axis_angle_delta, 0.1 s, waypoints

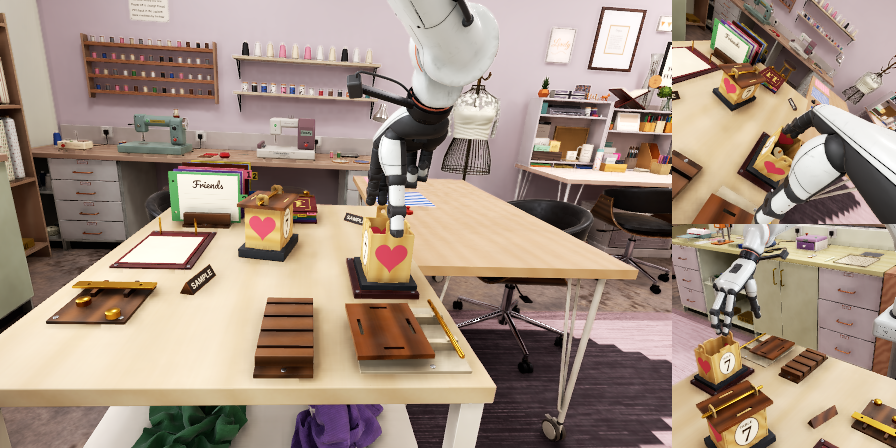R 645 -357 1020, 6 1 -100, 100 4 6, 136, tips 22 -16 175, 33 145 178, 9 149 178, -14 57 94, -30 55 84. Base. Camera 14 -219 1194, 95 -8 -31, -6 -100 5

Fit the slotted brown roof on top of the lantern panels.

position: -4.3 2.3 -1.1; rotation: -0.12 -0.97 0.21 0.5; gripper: 13.6; thumb: 0.0 0.0 0.0; index: 0.0 0.3 -0.1; middle: 0.0 0.0 0.0; ring: 0.0 0.0 -0.1; little: 0.0 0.0 0.0
base: 0.0 0.0 0.0
